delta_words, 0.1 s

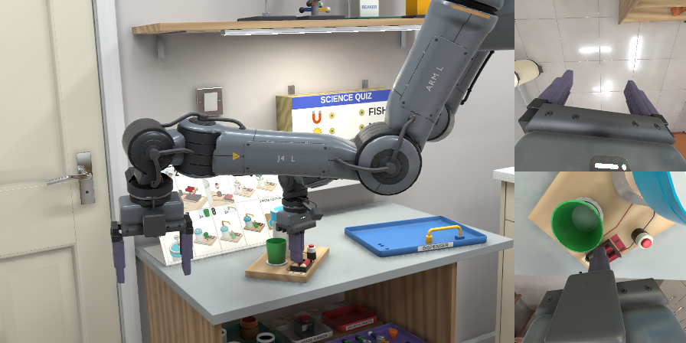R 79 522 1499, -1 100 0, 75 1 66, 0. L -180 342 949, -6 99 16, 96 1 28, 94. Base. Camera 570, -1 20 98, 100 4 0

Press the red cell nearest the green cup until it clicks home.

R right 9 down 19 near 4 tipaway 0 open 1 L right 1 near 2 tipaway 0 B500500500
